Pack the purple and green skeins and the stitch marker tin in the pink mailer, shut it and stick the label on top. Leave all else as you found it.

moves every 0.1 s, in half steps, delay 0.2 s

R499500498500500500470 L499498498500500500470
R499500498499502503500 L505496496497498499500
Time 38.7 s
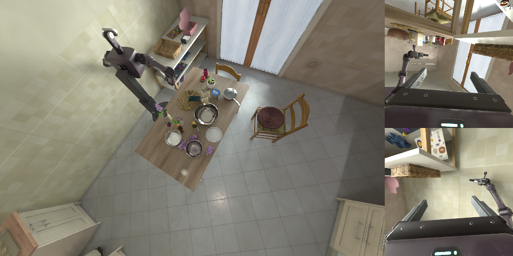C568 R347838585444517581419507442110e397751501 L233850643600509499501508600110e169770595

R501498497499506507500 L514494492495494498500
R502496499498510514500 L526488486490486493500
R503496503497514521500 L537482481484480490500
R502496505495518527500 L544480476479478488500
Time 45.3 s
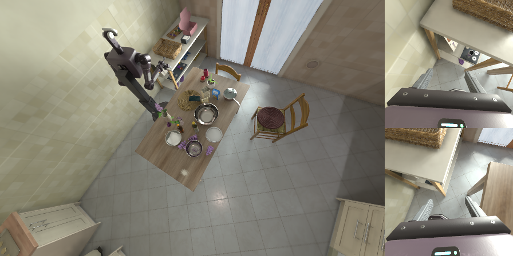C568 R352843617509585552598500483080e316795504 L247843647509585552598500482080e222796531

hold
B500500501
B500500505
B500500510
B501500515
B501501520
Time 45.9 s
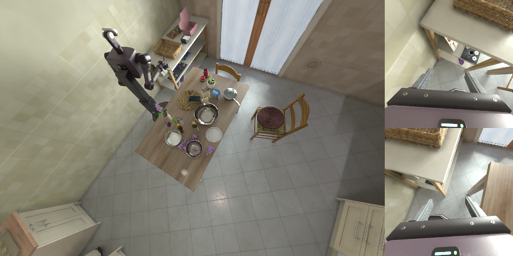C568 R352843618509585552599500483080e316795504 L246843647509585552599500483080e222796530

B501501524
B501501529
B502500533
B502501538
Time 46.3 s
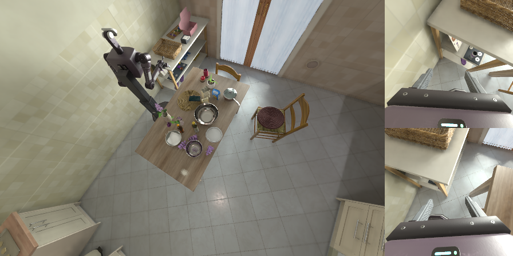C568 R347843623506585552599500489080e317795507 L239843645506585553599500489080e222796528

B502501542
B502501546
B502501550
B502501554
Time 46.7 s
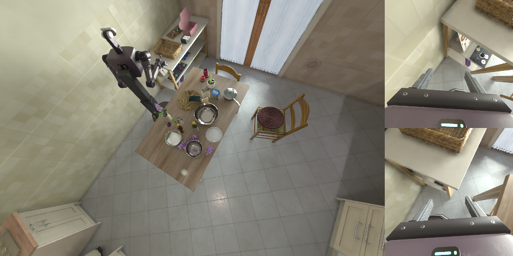C568 R336843631500585553600500501080e320795513 L226843641500585553600500500080e223796522

B502501557
B502502561
B503502564
L499500498 B503501567
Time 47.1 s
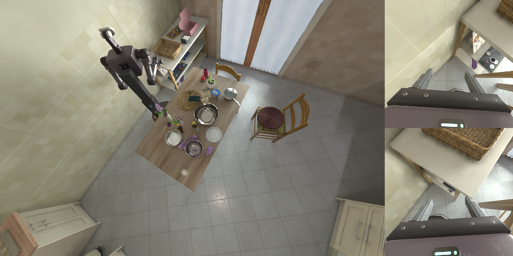C568 R318843641491585552599500517080e323795522 L209843633491585552599500517080e225796515

B503501570
B503502573
B503502575
B503502577
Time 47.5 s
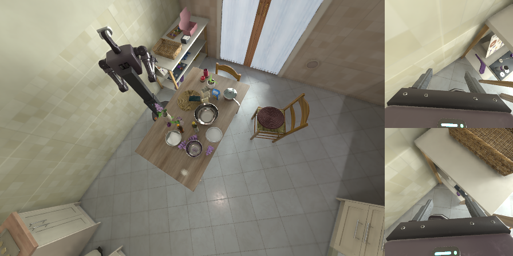C568 R294843649480585549593500537080e323795534 L189843619480585549593500537080e229796507

B503502579
B503502581
B503502582
B504502583
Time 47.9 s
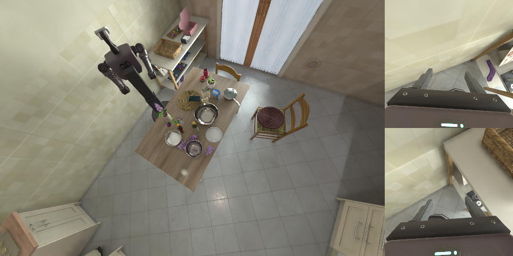C568 R266843652469585543581500558080e321795547 L170843597469585543581500558080e236796498

B504502584
B503502584
B503502584
B504502584
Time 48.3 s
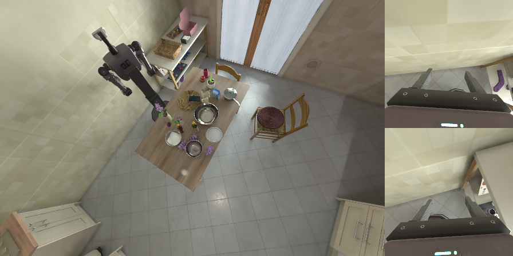C568 R235843647459585533564500577080e315795560 L157843570459585534564500577080e246796491

B504502584
B503502584
B503502582
B503502581
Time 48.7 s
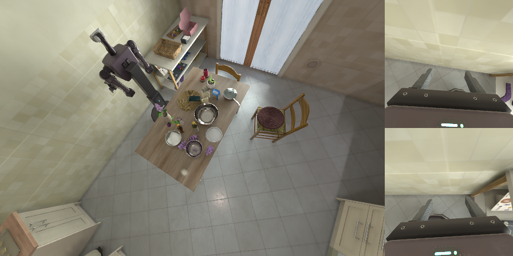C568 R205843635452585522541500591080e306795571 L151843540452585522541500591080e257796487

B503502580
B503502578
B503501576
B503501574
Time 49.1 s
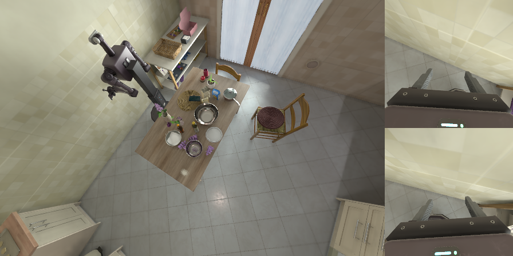C568 R182843616448585509517500599080e295795580 L152843510448585509517500599080e269796486

B503502572
B503502569
B503501566
B503501563
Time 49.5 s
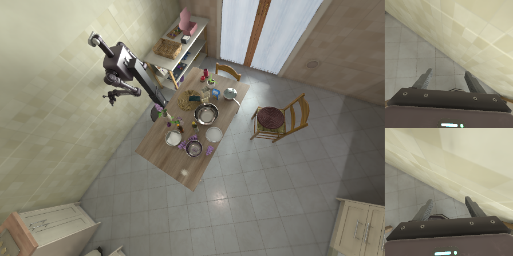C568 R164843594447585497494500600080e283795585 L161843484447585497494500600080e279796487

B502502559
B502502556
B502501552
B502501548
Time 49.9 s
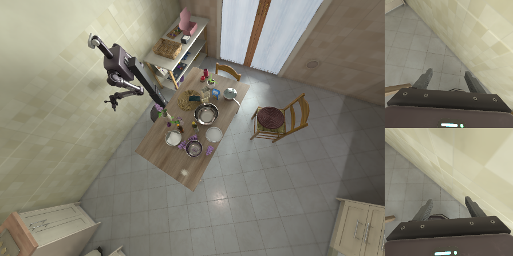C568 R154843572449585486474500597080e272795587 L172843464449585486474500597080e288796490

B502501544
B502501540
B502500535
B501500531
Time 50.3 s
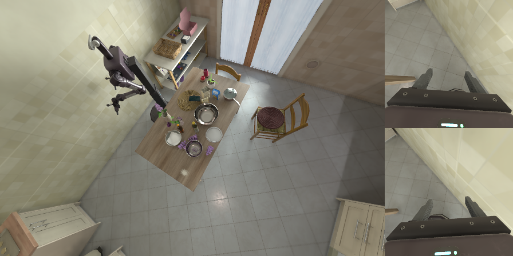C568 R149843554452585479460500592080e264795587 L184843450452585479460500592080e294796494

B501501527
B501501522
B501500517
B500500512
